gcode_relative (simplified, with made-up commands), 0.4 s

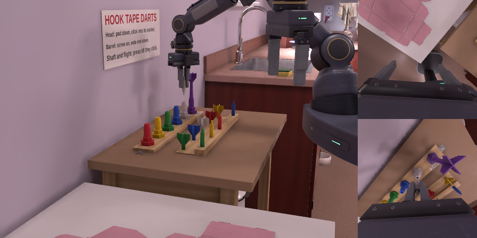R 482 -507 983, 0 0 -100, -94 -33 0, 11. L 431 270 1140, 0 0 -100, 0 -100 0, 110. Camera 780 1034 1266, -17 -95 -26, -98 18 0

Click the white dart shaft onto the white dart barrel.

T1 G91 G1 X0.1 Y0.2 Z-10.2 A0.0 B0.0 C0.0 S0.0
T2 G91 G1 X-0.4 Y0.1 Z0.1
